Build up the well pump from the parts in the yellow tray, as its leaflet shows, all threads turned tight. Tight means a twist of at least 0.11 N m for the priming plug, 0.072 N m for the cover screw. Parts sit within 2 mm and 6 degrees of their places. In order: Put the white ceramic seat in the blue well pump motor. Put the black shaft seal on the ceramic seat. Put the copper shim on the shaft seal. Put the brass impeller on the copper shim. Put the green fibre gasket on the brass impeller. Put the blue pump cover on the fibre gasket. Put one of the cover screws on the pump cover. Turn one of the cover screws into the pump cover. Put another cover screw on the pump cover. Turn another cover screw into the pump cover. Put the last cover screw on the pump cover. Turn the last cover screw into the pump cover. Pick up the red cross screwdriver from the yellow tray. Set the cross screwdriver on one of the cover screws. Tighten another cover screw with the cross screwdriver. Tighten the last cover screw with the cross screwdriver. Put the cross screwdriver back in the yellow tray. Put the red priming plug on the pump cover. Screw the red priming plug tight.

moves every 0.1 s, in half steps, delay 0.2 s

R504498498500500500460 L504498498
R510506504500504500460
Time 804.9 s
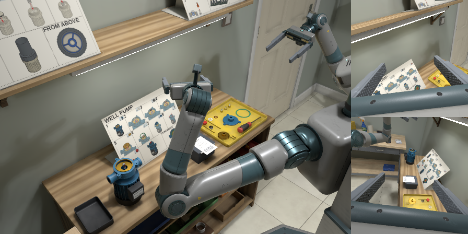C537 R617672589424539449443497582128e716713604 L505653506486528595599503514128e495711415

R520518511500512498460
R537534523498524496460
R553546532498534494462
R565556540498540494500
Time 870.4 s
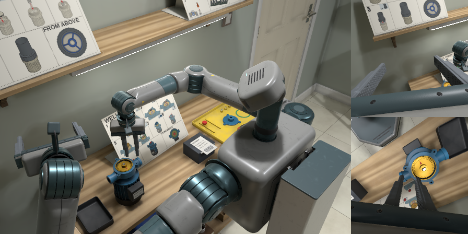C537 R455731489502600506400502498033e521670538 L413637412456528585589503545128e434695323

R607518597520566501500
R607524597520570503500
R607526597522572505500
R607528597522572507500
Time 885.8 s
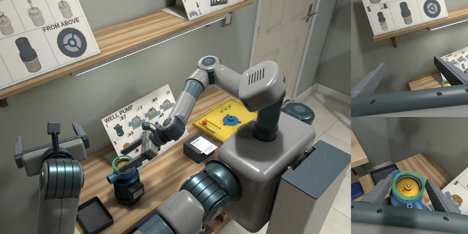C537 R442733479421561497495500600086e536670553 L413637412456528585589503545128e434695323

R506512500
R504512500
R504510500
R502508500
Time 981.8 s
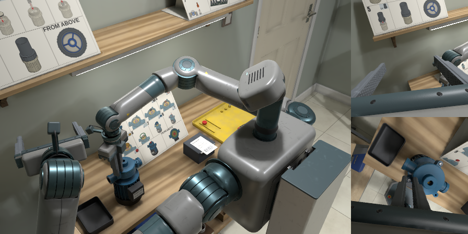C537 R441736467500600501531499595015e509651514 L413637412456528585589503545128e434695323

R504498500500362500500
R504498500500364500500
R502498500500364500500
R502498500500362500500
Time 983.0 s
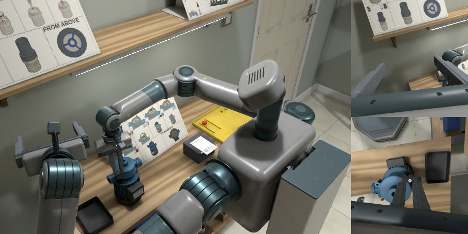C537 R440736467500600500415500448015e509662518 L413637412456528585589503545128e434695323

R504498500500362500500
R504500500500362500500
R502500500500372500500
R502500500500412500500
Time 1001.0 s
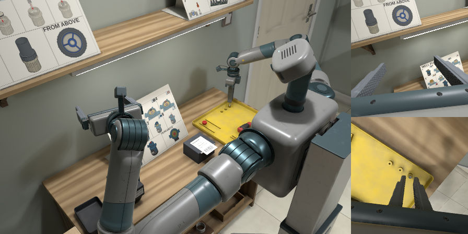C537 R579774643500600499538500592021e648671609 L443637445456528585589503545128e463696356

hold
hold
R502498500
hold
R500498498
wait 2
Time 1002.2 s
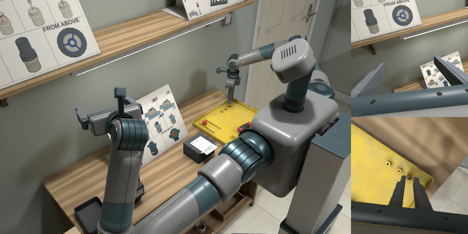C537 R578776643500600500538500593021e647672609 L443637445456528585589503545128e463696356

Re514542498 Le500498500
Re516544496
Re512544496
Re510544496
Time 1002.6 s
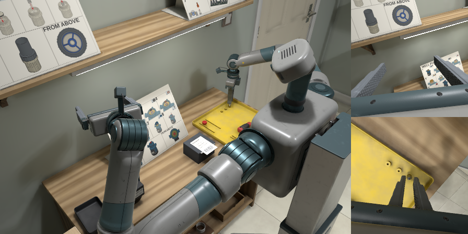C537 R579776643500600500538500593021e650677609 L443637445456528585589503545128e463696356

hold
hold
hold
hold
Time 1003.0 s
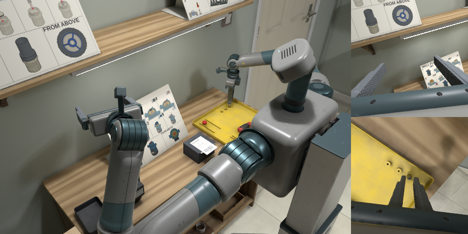C537 R579776643500600500538500593021e652684608 L443637445456528585589503545128e463696356

R502508498
R502518498500500502500
R502524498
R502522498
R502514498
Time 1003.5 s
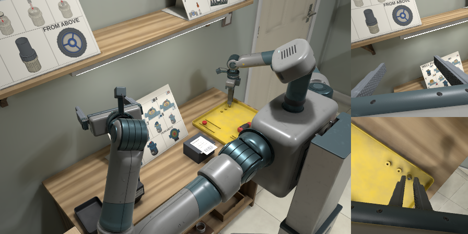C537 R579777643500600500538500593021e652685608 L443637445456528585589503545128e463696356

hold
hold
R502500498500500500480
hold
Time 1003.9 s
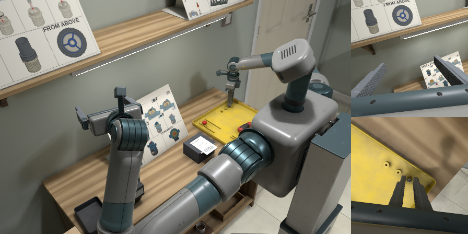C537 R579780643500600500538500593021e652686608 L443637445456528585589503545128e463696356

hold
R500498500
hold
hold
hold
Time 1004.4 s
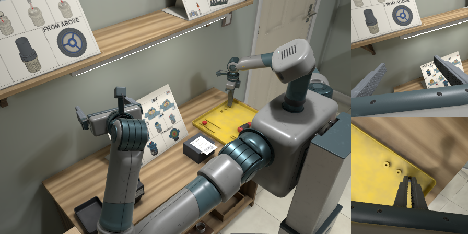C537 R579780643500600500538500593008e652686608 L443637445456528585589503545128e463696356

hold
R502482498
R502464498
R498442492502498500500
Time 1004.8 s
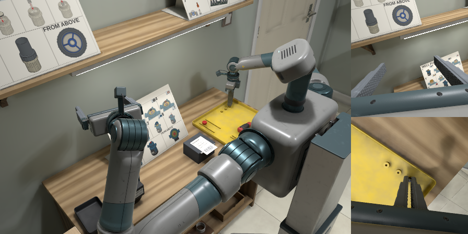C537 R579780643500600500538500593008e652686608 L443637445456528585589503545128e463696356

R489430480500496500500
R468430449500490500500
R448436422500486500500
R433448400500482500500
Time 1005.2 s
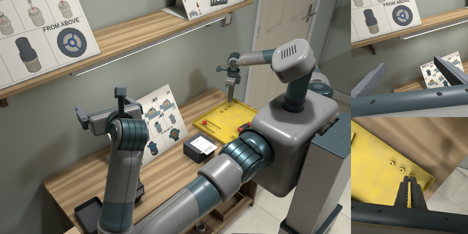C537 R577771641499600500536500593008e653683608 L443637445456528585589503545128e463696356

R427452390498480500500
R426456386498480500500
R426454386498478500500
R426456386498478500500e432480508
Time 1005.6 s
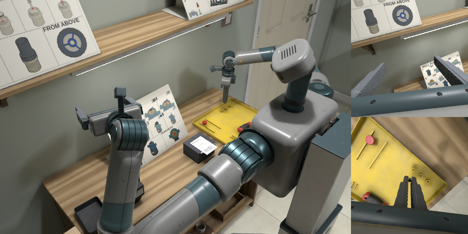C537 R566762624500600501526500596008e650680609 L443637445456528585589503545128e463696356

R426456388498478500500
R429458390500480500500
R435460398500482500500
R447468416498486500500
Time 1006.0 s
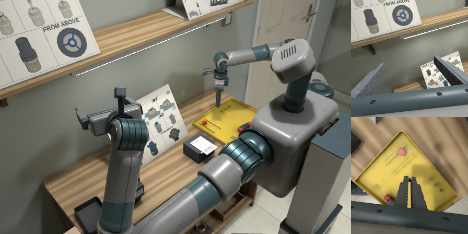C537 R553755605500600500514500599008e640677610 L443637445456528585589503545128e463696356

R462474439498488500500
R479484465
hold
R500498494
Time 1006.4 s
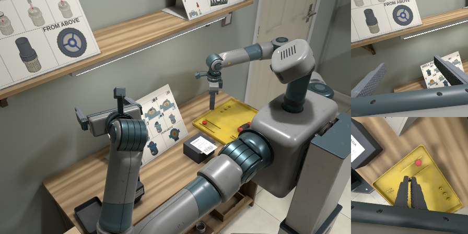C537 R544749592500600500505500600008e628674610 L442637445456528585589503545128e463696356

hold
hold
hold
B500504500
B500514500
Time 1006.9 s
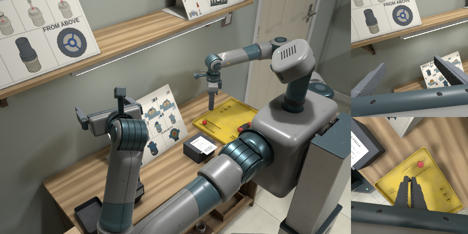C537 R544749590500600500505500600008e626674610 L443637445456528585589503545128e463696356

B500528500
B501542500
B501552500
B501557500
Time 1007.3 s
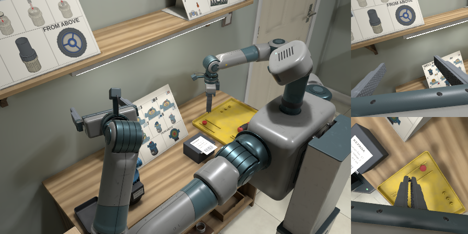C537 R539749586499600499505501600008e622674606 L438636440456528585589504545128e459696352

B501557500
B501552500
B500544500
B500532500
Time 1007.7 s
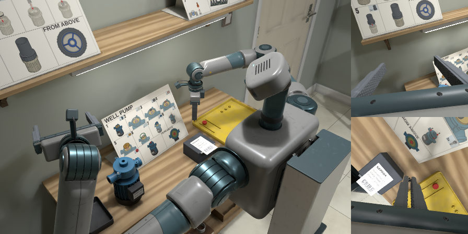C537 R519749568500600500505500600008e604674590 L417638422456528585589503545128e441696336

B500518500
hold
hold
hold
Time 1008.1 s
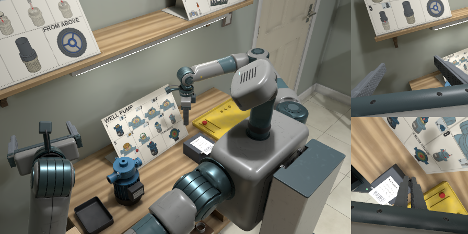C537 R510749559500600500504500600008e594674580 L409637414456528585589503545128e430695325

hold
hold
hold
hold
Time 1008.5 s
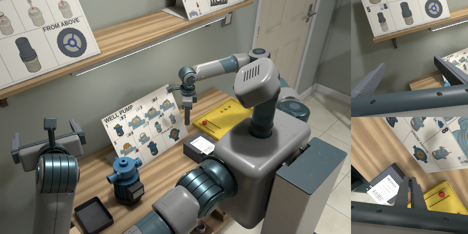C537 R511749560500600500505500600008e594674580 L410637415456528585589503545128e430696326

hold
hold
hold
hold
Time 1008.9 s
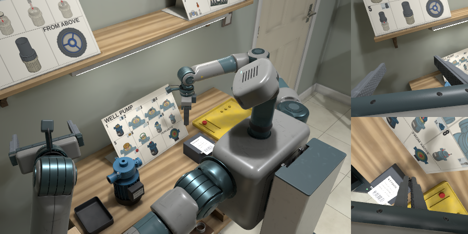C537 R511749560500600500505500600008e593674580 L410637414456528585589503545128e430696325

hold
R494494486
R485488472500496500500
R471480453500478500500
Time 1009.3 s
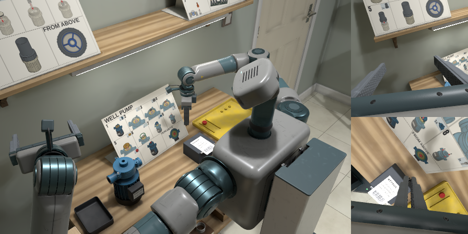C537 R511749560500600500505500600008e593674580 L410637414456528585589503545128e430696326

R460476439500454500500
R452472427500430500500
R448468422500412500500
R445466418500400500500e415478483
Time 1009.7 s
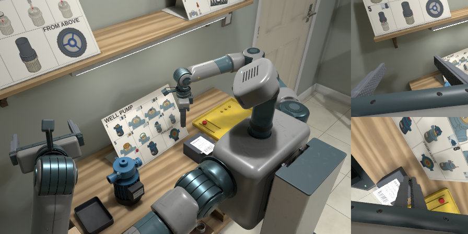C537 R505746552500600500488500599008e587673579 L410637414456528585589503545128e430696326

R443466416500392502500
R443466416498386502500
R445468416498380500500
R445468418500376500500
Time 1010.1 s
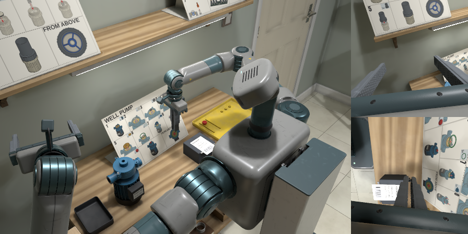C537 R495741538500600500435500576008e573670576 L410637414456528585589503545128e430696326

R445468416500374500500
R445466416500372500500
R445466416500372500500e413484457
R445466416500370502500e417484455
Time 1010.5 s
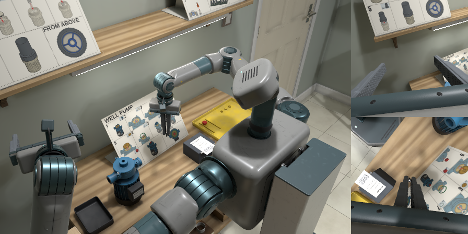C537 R486735524500600500401500513008e559668571 L410637414456528585589503545128e430696325

R443468416498370502500e414486449
R443468416498372500500
R445470416500374500500
R445474416500378502500
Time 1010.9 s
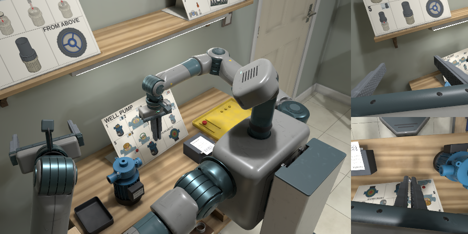C537 R476730509500600500419500441008e544665563 L410637414456528585589503545128e430695325

R443478414500382502500
R443486414500388502500
R445494418500392502500
R454506429500400502500
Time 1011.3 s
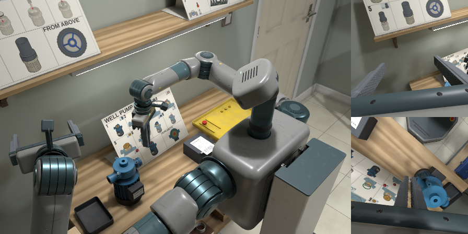C537 R466726495500600500478500402008e531664553 L410637414456528585589503545128e430695325

R464518445500410502500
R479526465500438502500
R491528482
R500520494
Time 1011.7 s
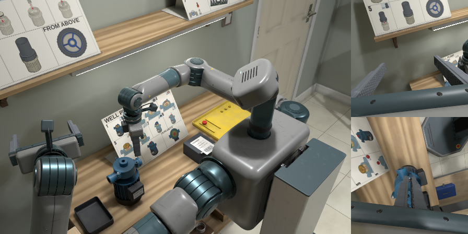C537 R458727483500600500534500406008e520666543 L409637414456528585589503545128e430695325

R502510498500498500500
hold
hold
R504498500
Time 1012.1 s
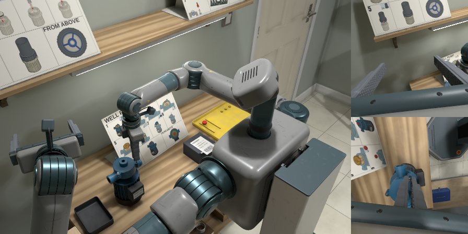C537 R457731481500600500542500409008e518669541 L410637415456528585589503545128e430695325

hold
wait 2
R504498500
hold
hold
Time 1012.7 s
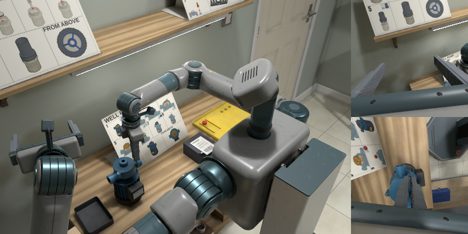C537 R457731481500600500542500409008e518669541 L410637414456528585589503545128e430695325

R504500502
R502504502
R502508502
R502510500
R502510500
R502510500
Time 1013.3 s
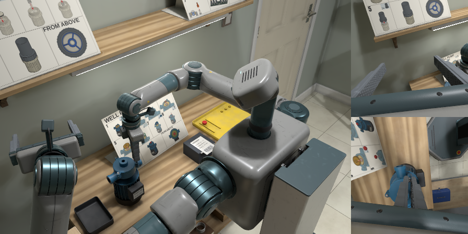C537 R457732482500600500542500409008e518669541 L410637414456528585589503545128e430695325

R502510500
R504510500
R504510500
R504510500
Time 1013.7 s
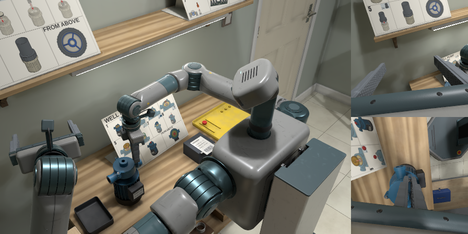C537 R457734482500600500542500409008e518670541 L410637414456528585589503545128e430695325

R502508500
hold
hold
R502502500500544500500
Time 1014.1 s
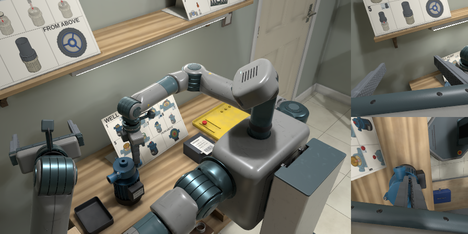C537 R457736482500600500542500409008e518671541 L410637414456528585589503545128e430695325

R502502500500588500500
R502502500500622500500
R502502500500632500500
R502502500500636500500
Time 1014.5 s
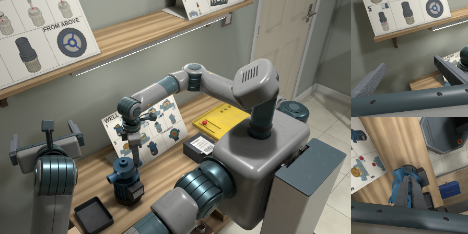C537 R457736482500600500514500401008e518671541 L410637414456528585589503545128e430695325

R502502500500636500500
R502502500500638500500
R502502500500638500500
R504502502500638500500
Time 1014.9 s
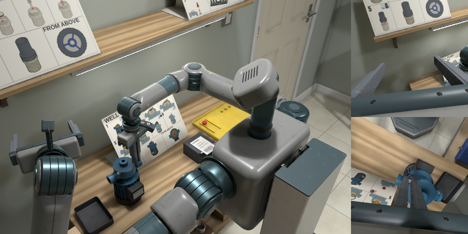C537 R457736482500600500440500420008e518671541 L410637414456528585589503545128e430695325

R504502502500638500500
R504502502500638500500e500486498
R504502502502636500500
R504502502502636500500
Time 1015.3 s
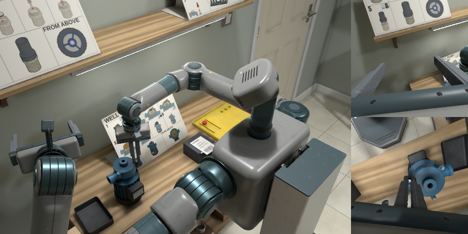C537 R457736482500600500401500488008e518670541 L410637414456528585589503545128e430695325

R504502502502638500500
R504502502500638500500
R504502502500638500500
R504502502500638500500
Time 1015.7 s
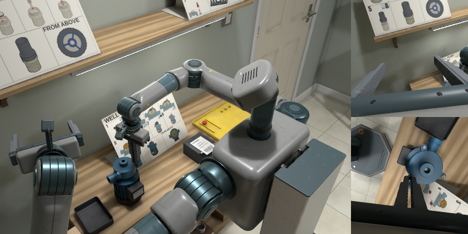C537 R457736482500600500422500563008e518667541 L410637414456528585589503545128e430695325

R504502500500638500500
R504502500502636500500
R504502500502636500500
R504502500500636500500
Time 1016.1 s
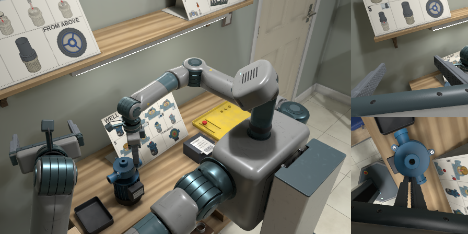C537 R457736482500600500491500600008e518665541 L410637414456528585589503545128e430695325

R504502500500638500500
R504502500500638500500
R504502500500638500500
R504502500500638500500
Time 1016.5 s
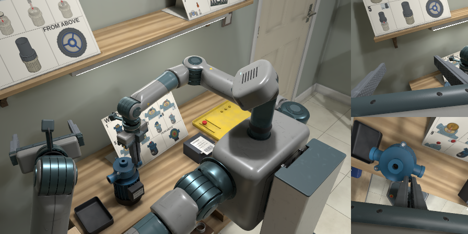C537 R457736482500600500565500576008e518663541 L410637414456528585589503545128e430695325

R504502500500638500500
R504502500500636500500
R504502500500630500500
R504502500500592500500
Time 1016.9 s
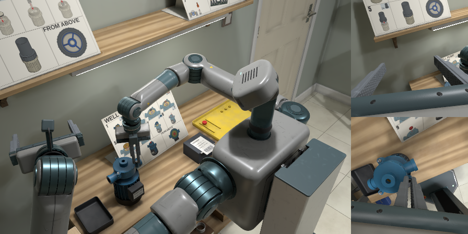C537 R457736482500600500600500506008e519660540 L410637414456528585589503545128e430695325

R504502500500550500500
hold
hold
R504502500500502500500
